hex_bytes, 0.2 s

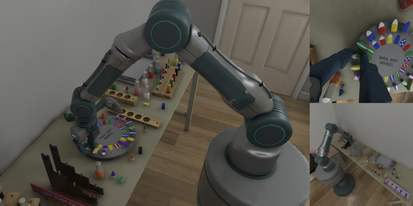R -204 825 713, -3 99 14, 62 -9 78, 25. Base. Camera 1672, 3 64 76, 100 -5 0

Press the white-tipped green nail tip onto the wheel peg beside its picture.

80E8077E98098098018CE800800800
